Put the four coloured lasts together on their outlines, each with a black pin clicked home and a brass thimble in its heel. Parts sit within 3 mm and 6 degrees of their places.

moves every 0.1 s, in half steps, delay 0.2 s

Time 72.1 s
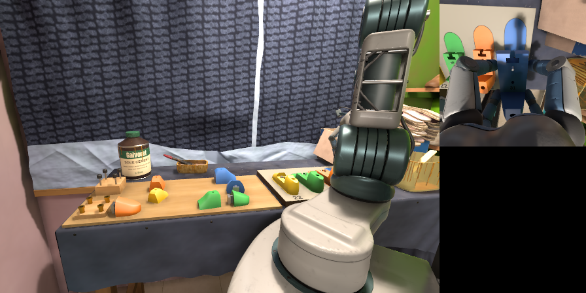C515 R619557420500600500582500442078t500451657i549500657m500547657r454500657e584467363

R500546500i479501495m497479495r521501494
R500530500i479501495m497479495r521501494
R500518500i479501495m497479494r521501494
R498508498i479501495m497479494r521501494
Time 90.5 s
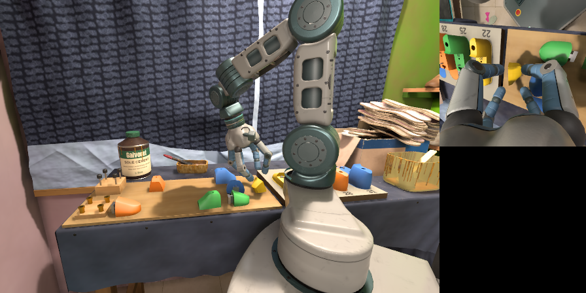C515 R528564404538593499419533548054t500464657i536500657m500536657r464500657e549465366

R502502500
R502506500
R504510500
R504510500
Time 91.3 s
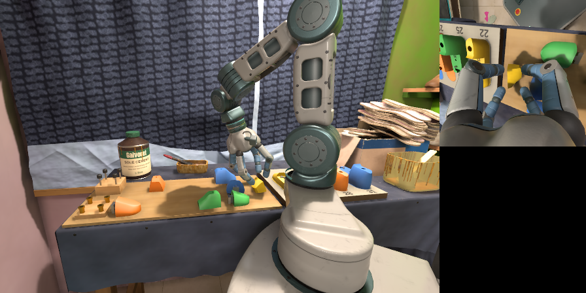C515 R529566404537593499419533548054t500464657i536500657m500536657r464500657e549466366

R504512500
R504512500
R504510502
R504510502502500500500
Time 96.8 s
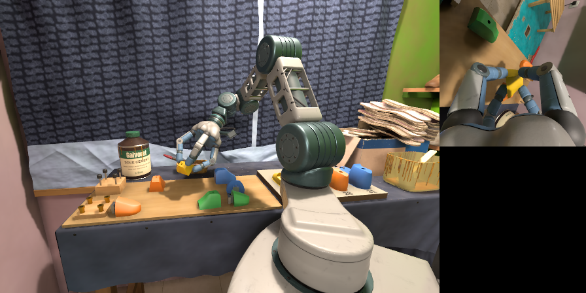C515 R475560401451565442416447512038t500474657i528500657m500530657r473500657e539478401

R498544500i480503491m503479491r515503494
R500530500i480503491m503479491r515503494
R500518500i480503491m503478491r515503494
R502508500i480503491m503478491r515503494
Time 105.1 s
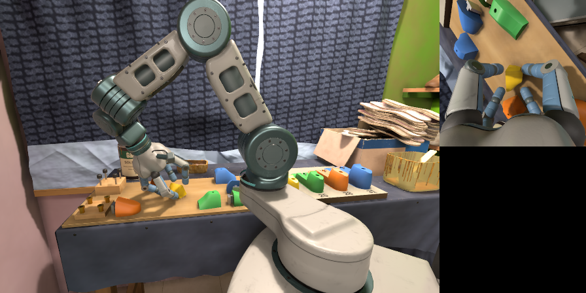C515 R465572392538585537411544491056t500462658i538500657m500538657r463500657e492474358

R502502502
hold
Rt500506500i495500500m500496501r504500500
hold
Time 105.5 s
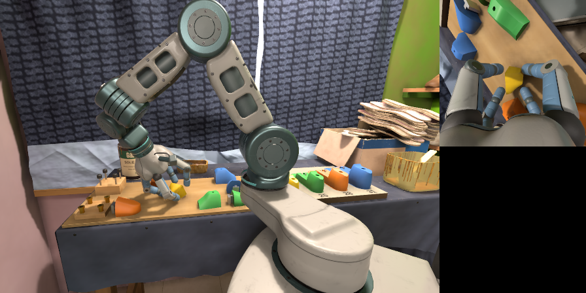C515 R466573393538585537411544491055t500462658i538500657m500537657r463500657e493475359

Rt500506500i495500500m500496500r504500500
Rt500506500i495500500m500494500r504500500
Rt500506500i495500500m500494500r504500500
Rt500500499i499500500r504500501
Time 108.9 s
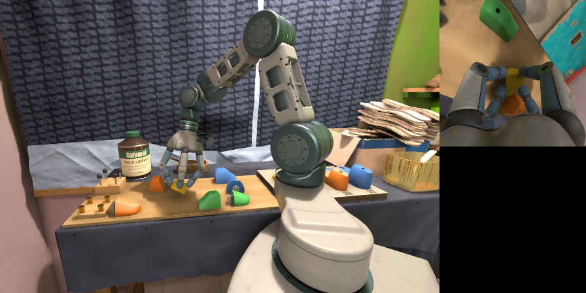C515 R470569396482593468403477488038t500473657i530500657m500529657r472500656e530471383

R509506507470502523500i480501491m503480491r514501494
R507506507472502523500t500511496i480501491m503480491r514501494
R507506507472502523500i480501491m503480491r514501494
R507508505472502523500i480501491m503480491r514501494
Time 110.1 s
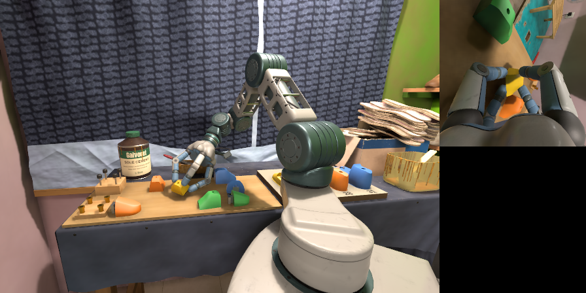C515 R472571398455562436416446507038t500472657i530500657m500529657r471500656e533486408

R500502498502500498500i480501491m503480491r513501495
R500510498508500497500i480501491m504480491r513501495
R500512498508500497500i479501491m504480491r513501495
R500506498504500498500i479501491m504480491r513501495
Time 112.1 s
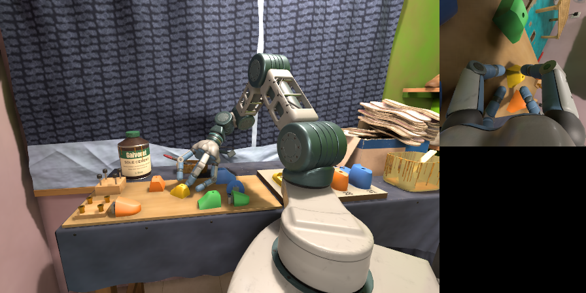C515 R476572403456565438415447505050t500466657i535500658m500535658r466500657e536486409

hold
R500496498506500497500t500495500i505500500m500505500r494500501
R500490498509500493500
R500484498517498488500r495500500
R498478498525498485500
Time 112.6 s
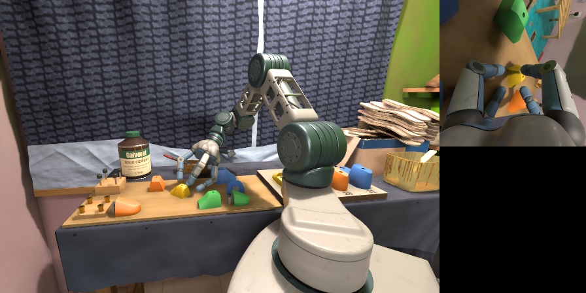C515 R476572403457568441414449503058t500462657i538500658m500538658r462500658e536484406

R493474495528498483500
R491474493530498481500
R487478491530498479500
R484480486532498479500
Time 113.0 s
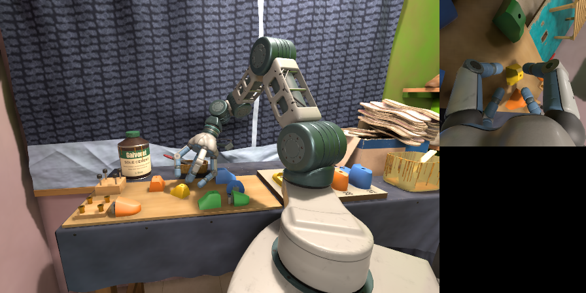C515 R475567402467583455409460493061t500460657i540500658m500540658r460500657e535475393

R482488484532498479500
R480494484530498479500
R480500484530498479500
R480504484530496479500
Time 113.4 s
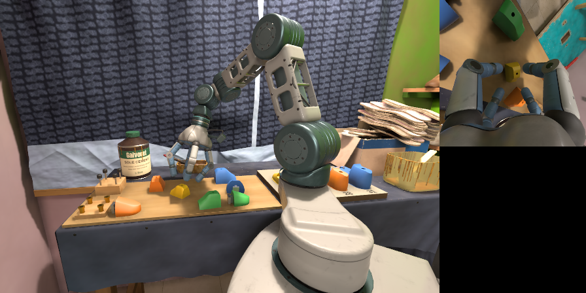C515 R473565400479594472404475486061t500460657i540500658m500540658r460500657e534469380

R484506486530496479500
R487506487528498481500
R489504491521498486500
R493502493513498491500
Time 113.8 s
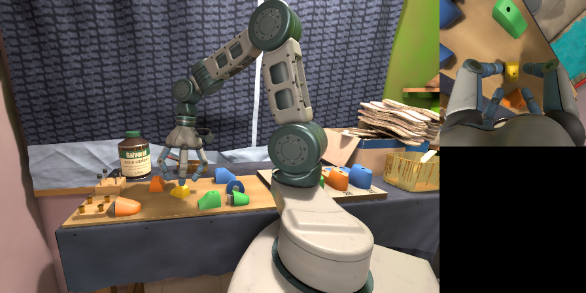C515 R470566398494599492402493480061t500460657i540500658m500540658r460500657e529467373

R496502498508500495500
hold
R500500500
hold
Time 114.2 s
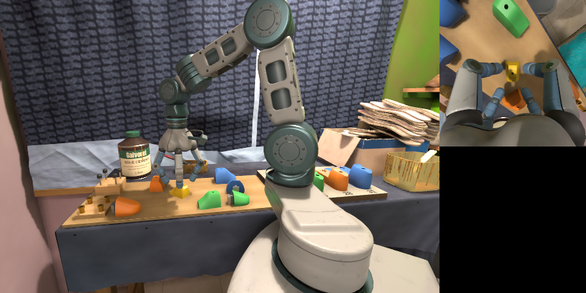C515 R469566397500600500402500479061t500460657i540500658m500540658r460500657e527467371

hold
R500504500
R498508500
R498510500
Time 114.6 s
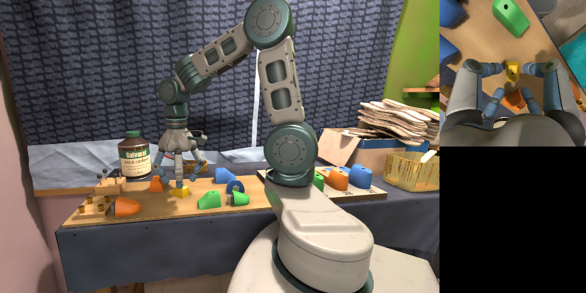C515 R469567397500600500402500479061t500460657i540500658m500540658r460500657e527467371

R500512500
R502520500
R502528500
R500528500
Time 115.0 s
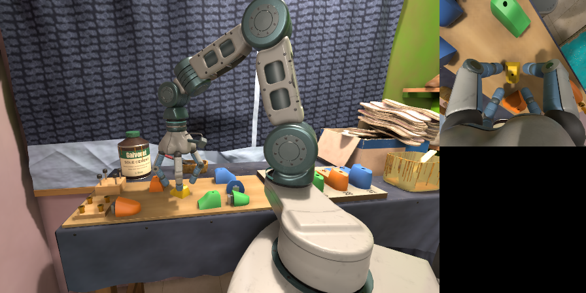C515 R468570397500600500402500479061t500460657i540500658m500540658r460500657e525468372

R500526500
R500522500e495510509
R500516500i499500499m500498499
R502510500t500504499i493500498m500493498r505500499
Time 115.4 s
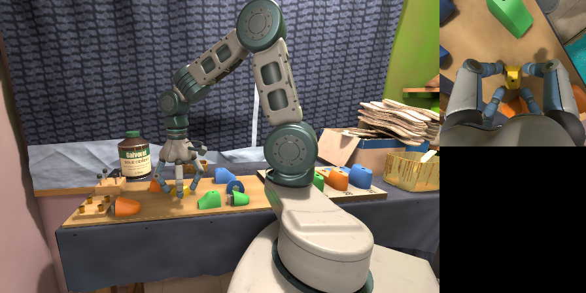C515 R468576397500600500402500479061t500460657i540500658m500540658r460500657e523469373

R500506500t500502500i498500500m500498500r502500500
R498504500t500504499i493500499m500493499r507500499
Rt500499501i501500501m500501501r499500501
Rt500500501m500502501r499500501
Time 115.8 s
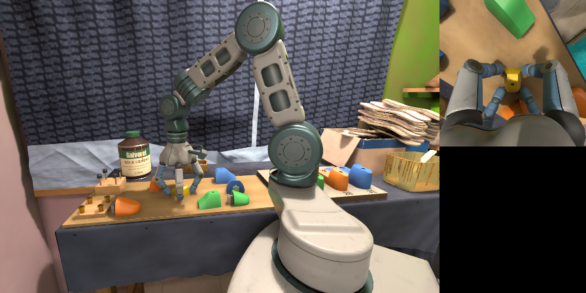C515 R468577397500600500402500479054t500463657i536500657m500536657r463500657e522470374

Rt500499501m500497501r503500501
Rt500499500m500496500
Rm500495500r505500500
R502502500m500495500r506500500
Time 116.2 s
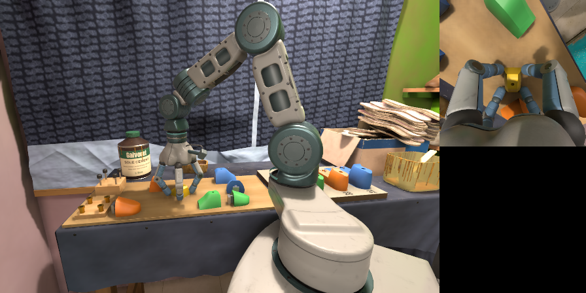C515 R468576397500600500402500479053t500462658i537500657m500534658r465500658e522470374

Rt500504499i495500499m500495498r505500498
Rt500507499i491500498m500492497r508500497
Rt500506499
Rt500504499i494500498r508500497
Ri493500498m500492497r508500497
Rt500505498i492500497m500491496r510500496
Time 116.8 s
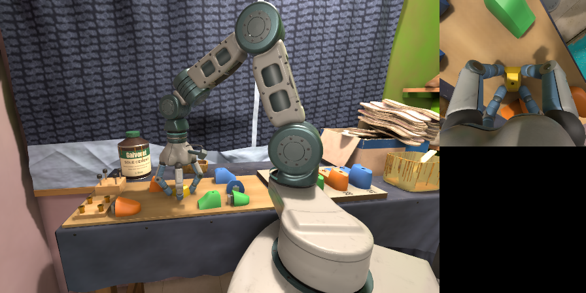C515 R468577397500600500402500479047t500465657i534500657m500531657r468500657e523470374

Rt500506498i491500497m500489496r511500496
Rt500507498i489500496m500488496r512500496
Rt500507498i488500496m500487496r513500496
Rt500508498i487500496m500486495r514500495
R504494500t500509497i486500495m500485494r515500494
R508484501500502500500i485500494m500484493r516500493
R523466504500506500500t500510496i484501494m500483493r518500493
R541444506500510500500t500511496i483501493m499482492
R559430510500516500500
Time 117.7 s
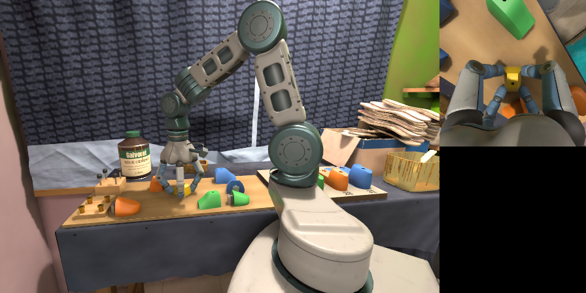C515 R472572397500600500402500482046t500466656i533500657m500531657r469500657e526469373

R576430512500520500500
R588442513500524500500
R596454514500526500500
R602468513500528498500
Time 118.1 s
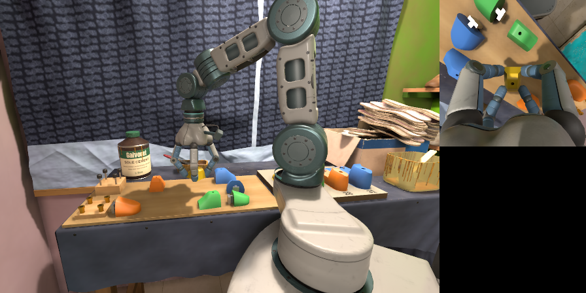C515 R485559399499600501400499495046t500466656i533500657m500530657r469500657e544465367

R606482515500530498500
R606492515500530500500
R606498515500528500500
R606500515500528498500
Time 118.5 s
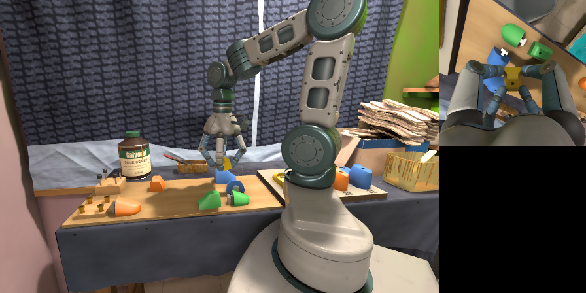C515 R507555403499600501401499516046t500466656i533500657m500530657r469500657e560465359

R606500517500530498500i483501494m499482493r518501493
R606500517500530500500i483501494m499482493r518501493
R606500515500528500500i483501494m499483493r518501493
R602502513500528498500i483501494m499482493r518501493
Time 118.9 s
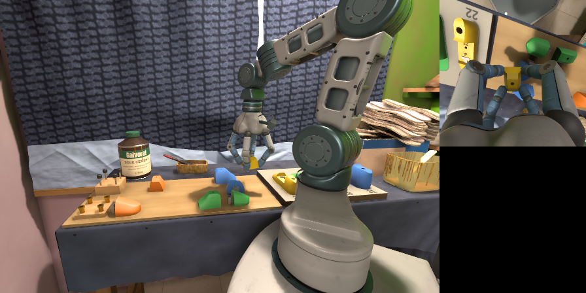C515 R530555406499600501407499536046t500466656i533500657m500530657r469500657e570466349

R592504512500526498500i483501494m499482493r518501493
R578510512500522498500i483501494m499482493r518501493
R561520510500516500500i483502494m499482493r518502493
R541524506500512500500i483502494m499482493r518502493
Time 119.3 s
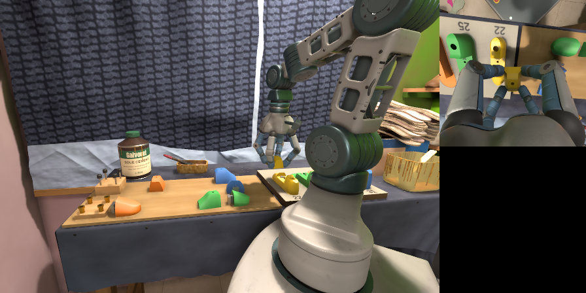C515 R549556409499600501415499553046t500466656i533500657m500530657r469500657e573466344

R524520503i483502494m499482493r518502493
R510512501502502498500i483502494m498482493r518502493
Ri483502494m498482493r518502493
Ri483502493m498482492r518502492
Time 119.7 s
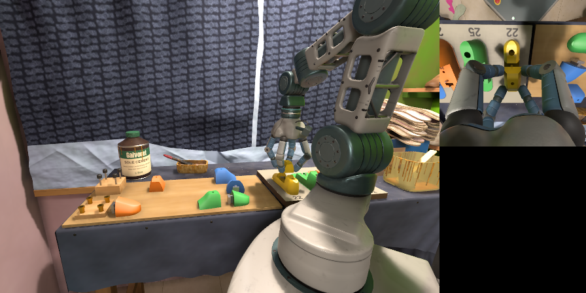C515 R556560409499600501418499558046t500466656i533500657m500530657r469500657e573466345

Ri483502493m498482492r518502492
Ri483502494m498482493r518502493
R500500500i483502494m498483493r518502493
R502504500i483502494m498483493r518502493
R502508498502502502500i483502493m498482493r518502493e510500499
R502510496i483502493m498482493r518502493e512500497
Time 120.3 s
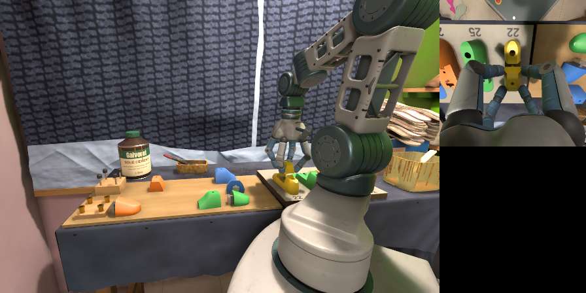C515 R556561409500600501418499557046t500466656i533500657m500530657r469500657e573466345

R503508492i483502493m498482493r518502493e510500497
R501508492i483502494m498482493r518502493
R500510496i483502494m498482493r518502493
R500512498i483502493m498482492r518502492
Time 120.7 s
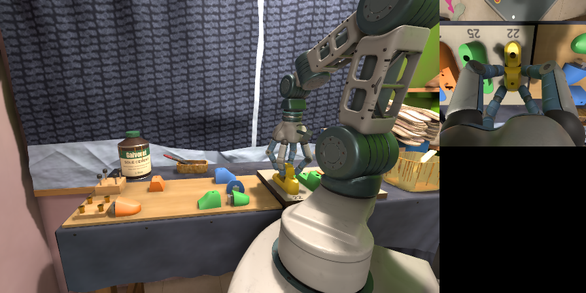C515 R556563408499600503419498558046t500466656i533500657m500530657r469500657e575466344

R500512500i483502493m498482492r518502493
R500510500i483502493m498482492r518502493e505498510
R500510500i483502494m498482493r518502493e507496509
R500512500i483503494m498482493r518503493e505498510
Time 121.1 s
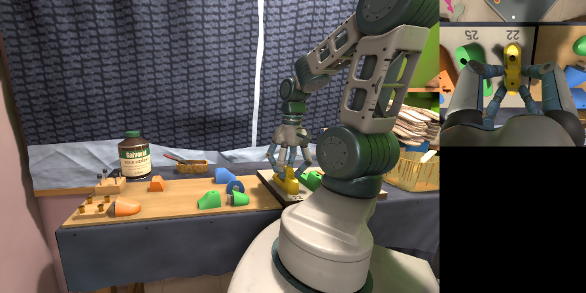C515 R556565408499600502419498558046t500466656i533500657m500530657r469500657e575466346

R500512500i483503493m498482492r518503492
R500510502i483503493m498482492r518503492
R500512502i483503493m498482492r518503492
R500514502t500510497i484502494m498483493r517502493
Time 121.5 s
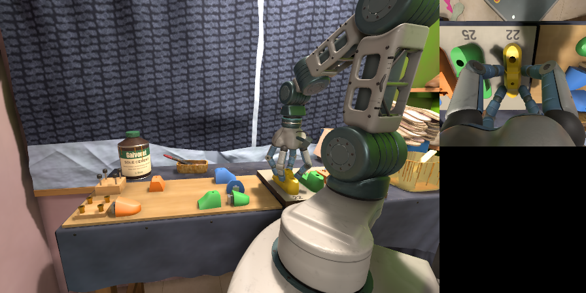C515 R556567408499600502419498558045t500466656i533500657m500530657r469500657e575465347

Rt500505498i492501497m499492497r508501497
R500502500t500499500i501500500m500501500r499500500
R500500500t500498500i502500500m500502500r498500500
Rt500496500i504500500m500504500r496500500
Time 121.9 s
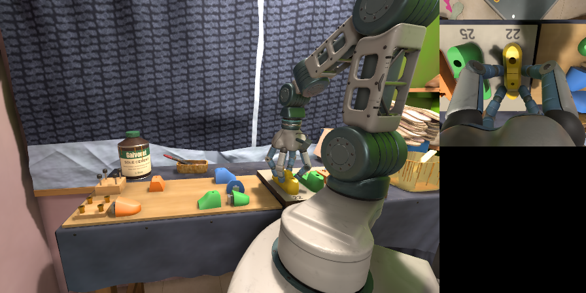C515 R556568409499600502419498558049t500464656i535500657m500532657r467500657e575465348

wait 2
Rt500500501m500502500r497500500
R500496500i501500500m500504500r496500500
R500486500t500499501i502500501
R500474500t500504501i497500501m500496501r504500501
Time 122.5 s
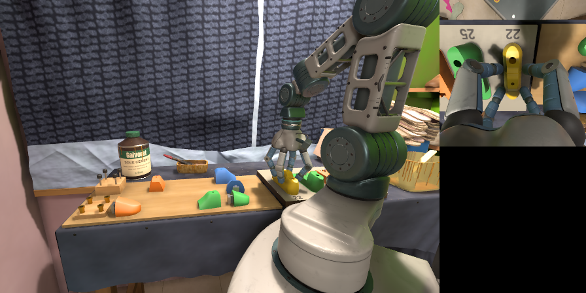C515 R556568408499600502419498558056t500462657i538500657m500537657r462500657e575465348

R498454500t500505500m500496500r504500500
R492440503i495500500e512500483
R477442506t500506500i495500500m500495500r505500500
R459456512t500505500i495500500m500495500
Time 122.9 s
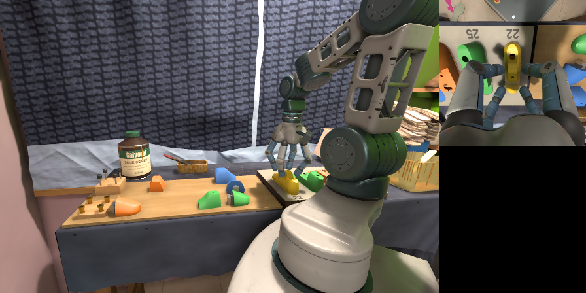C515 R555557409499600503419498558049t500466657i535500657m500534657r465500657e577466344

R434474519498500498500t500505500i495500500r504500500
R416488523t500505500i495500500m500495500r505500500
R404496528498500500500t500505500i495500500m500495500r505500500
R398500529t500505500i495500500m500495500
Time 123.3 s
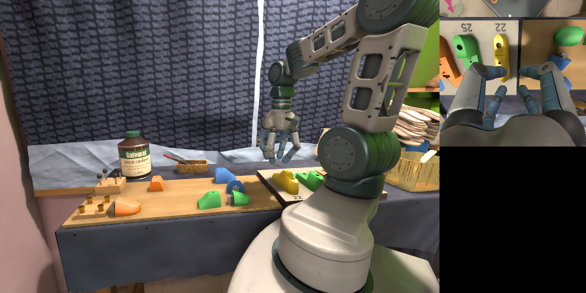C515 R540552413500600502419499558037t500473658i529500657m500528657r471500657e573465349

R396504529498500500500t500505500i495500500m500495500r505500500
R396510529t500505500i495500500m500495500r505500500
R402522526t500505500i495500500m500495500r505500500
R412534523t500505500i495500500m500495500r505500500
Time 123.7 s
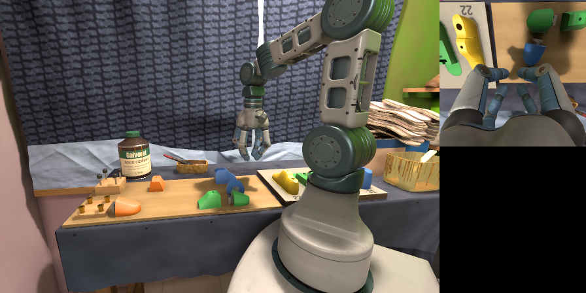C515 R519554419500600500419500558025t500479658i523500658m500522657r476500657e561465363

R426540520500500500500t500505500i495500500m500495500r505500500
R443538516t500505500i495500500m500495500r505500500
R463528512t500505500i495500500m500495500r505500500
R479518506t500506500i495500500m500495500r505500500
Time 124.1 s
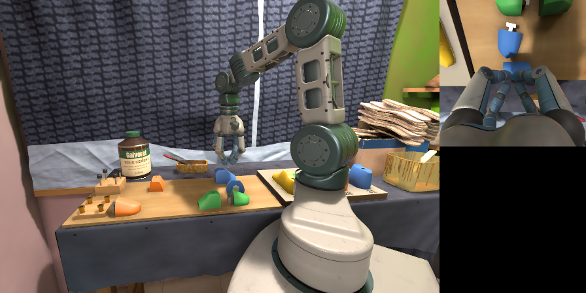C515 R505561422501600499419501559015t500484658i518500658m500518657r481500657e548467373

R490508503t500506500i495500500m500495500r505500500
Rt500506500i495500500m500495500r505500500
Rt500505500i495500500m500495500r505500500
Ri494500500m500495500r506500500
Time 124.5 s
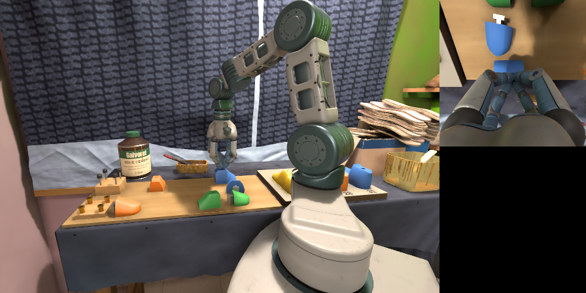C515 R502563423501600500419501559003t500490658i514500658m500512658r486500658e546468375

Ri493500499m500494499r507500499
Ri493500498r508500499
R500502500500500502500t500506496i492500495m500493496r508500496
R500506500t500506497i492500496
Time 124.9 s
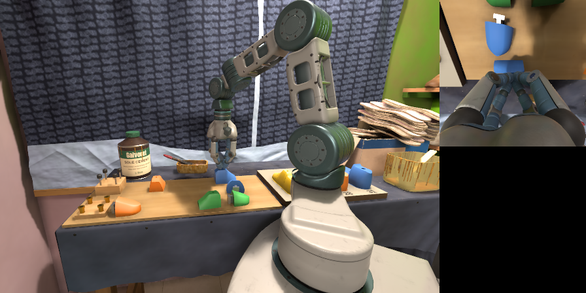C515 R502563423500600500419500558001t500491660i512500660m500510659r488500660e546468375

R500510500t500506497i492500496
R500512500t500507497i491500496m500492497r508500496
R498510498t500506497m500492497r508500496
R492510499t500511494i485500492m500486493r515500492
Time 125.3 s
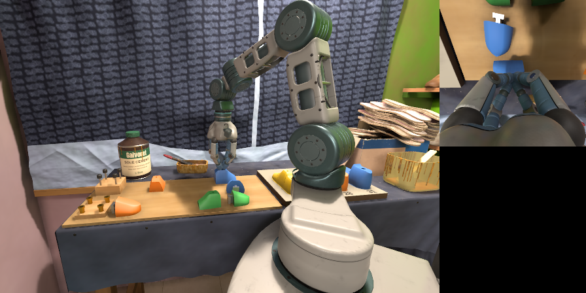C515 R502564423499600500419499559000t500491659i512500659m500510659r488500659e546468375

R488510497t500515491i478500487m500479487r521500487
R486510497t500515491i478500487r522500487
R486510497i478500487m500479487
R486510497t500515491i478500487
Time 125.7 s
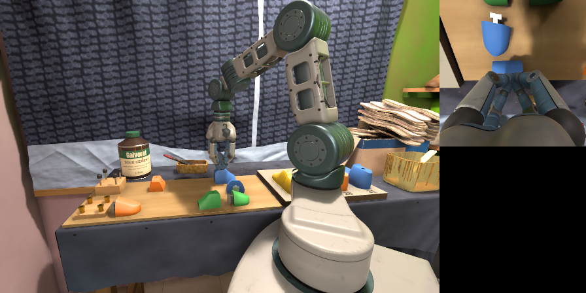C515 R501564423500600500419500559000t500492658i511500658m500509658r489500658e545468375

R485510495
R485510495
R485510495
R485510495t500515493i480500489m500482489r519500489
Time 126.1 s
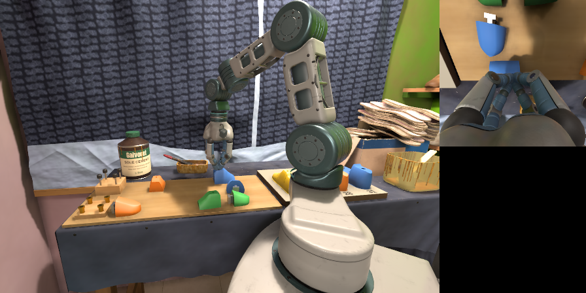C515 R498564423500600500419500559000t500492658i511500658m500508658r489500658e544468376

R485510495t500511495i486500493m500488493r513500493
R485510495t500509496i489500494m500491495r510500495
R486510497t500508495i487500493m500489494r512500494
R486510497t500509495i486500493m500488493r513500493e497508506
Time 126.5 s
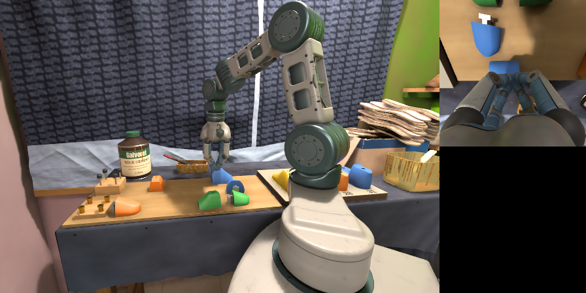C515 R496564422500600500419500559000t500493659i512500659m500509658r488500659e542468376

R485510495i485500492m500487493r514500493
R487510495t500510494i484500491m500486492r515500492
R485510495t500511494i483500491m500485492r516500492
R485510495t500512494i482500490m500484491r517500491
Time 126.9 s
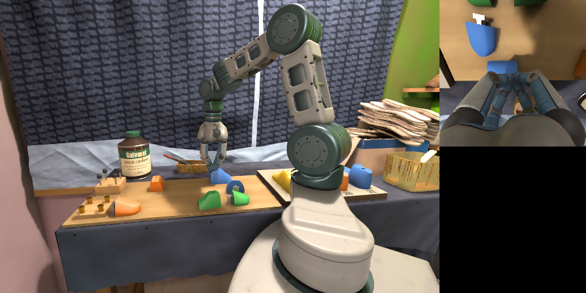C515 R494564422500600500419500559000t500492658i512500659m500509658r488500658e541469377

R485510495t500513493i480500489m500482490r518500490
R486510497i479500488m500481489r520500489
R486510497t500514492i478500487m500480488r521500488
R486510497t500515491i477500486m500479487r522500487
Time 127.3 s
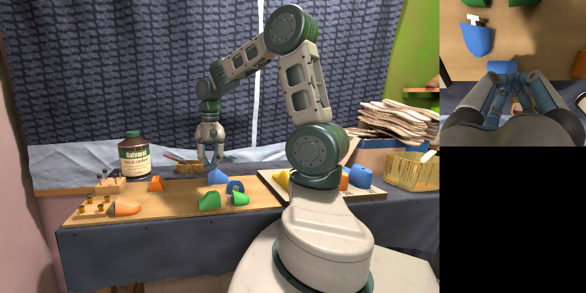C515 R491564421500600500419500559000t500492658i511500659m500509658r489500658e540469377

R485510495
R485510495
R485510495
R486508497
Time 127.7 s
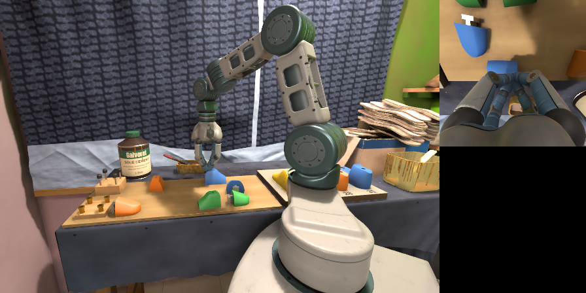C515 R489564421500600500419500559000t500493658i511500659m500508658r489500658e538469377

R486508497
R485508495
R485508495
R485510495
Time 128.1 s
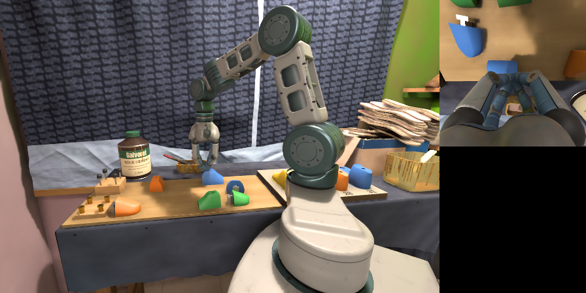C515 R486564420500600500419500559000t500493658i511500659m500508658r489500658e537470378

R488506497
R494502499
R498496500
R498492500
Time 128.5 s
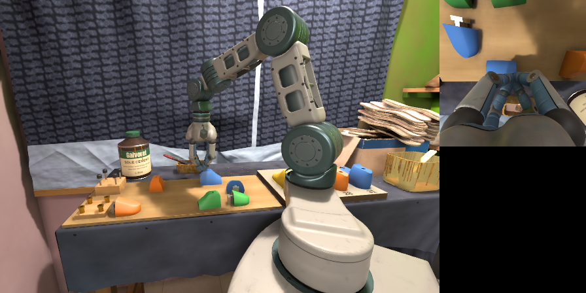C515 R484564420500600500419500559000t500493658i511500659m500508658r489500658e535470378

R498492498
R500496498
hold
hold
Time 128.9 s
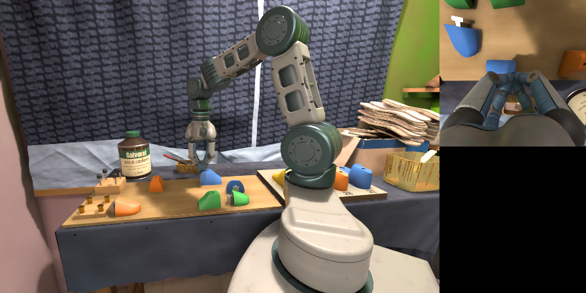C515 R484563419500600500419500559000t500493658i511500659m500508658r489500658e536470378

hold
R506492499t500509494i483500490m500485490r516500490
R516484496500502500500t500485501i508500499m500511499r491500499
R531480493500506500500t500460502i536500501m500534501r464500501
R547482489500508500500t500450500i542500500m500548500r458500500
R565488485500510500500t500463499i541500499m500542500r460500500
